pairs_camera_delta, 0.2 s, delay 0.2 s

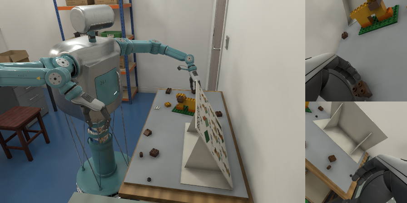R -210 89 778, 3 89 46, 98 6 -18, 43, tips 15 18 125, 21 76 125, 4 76 125. L 300 -83 1460, 4 88 47, -38 -42 82, 41, tips 15 -19 125, 21 -75 126, 4 -75 125. Base. Camera 659, -4 -88 -47

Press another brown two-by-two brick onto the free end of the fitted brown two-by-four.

R: position x=+0 y=+0 z=+0 index index_x=+0 index_y=+0 index_z=+0 middle middle_x=+0 middle_y=+0 middle_z=+0 | L: position x=+0 y=+4 z=+2 grip=-18 thumb thumb_x=+0 thumb_y=-10 thumb_z=+0 index index_x=+0 index_y=+11 index_z=+0 middle middle_x=+0 middle_y=+9 middle_z=+0 | base forward=+0 left=+0 turn_left=+0.0
